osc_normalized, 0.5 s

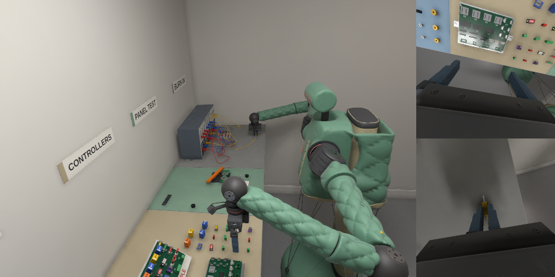R 466 -789 19, -2 -42 -91, -100 5 0, 11. L 456 698 256, 0 0 -100, 0 -100 0, 110. Base. Camera 336 1439 987, 23 -89 -40, -97 -21 -10

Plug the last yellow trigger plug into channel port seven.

[0.045, -0.141, 0.470, -0.006, -0.002, 0.132, 1.00, 0.000, 0.000, 0.000, 0.000, 0.000, 0.000, -1.00, 0.000, 0.000, 0.000]
